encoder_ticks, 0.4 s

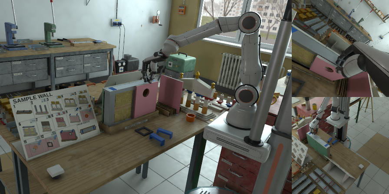R joints -12 4 114 -37 31 34, 641 91 285, 4 -1 -100, 99 -14 4, 9, tips 21 51 177, 34 81 178, 9 81 178, -14 59 86, -31 56 78. Torso joints 524. Base. Camera -251 1315 759, 55 -75 -36, -78 -62 9
1915,2099,3348,1631,2402,2431,9,21,51,177,34,81,178,9,81,178,-14,59,86,-31,56,78,524,0,0,2048

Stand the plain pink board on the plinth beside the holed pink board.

1921,2077,3315,1606,2486,2437,18,21,46,177,34,86,178,9,86,178,-14,59,93,-31,56,81,524,0,0,2048
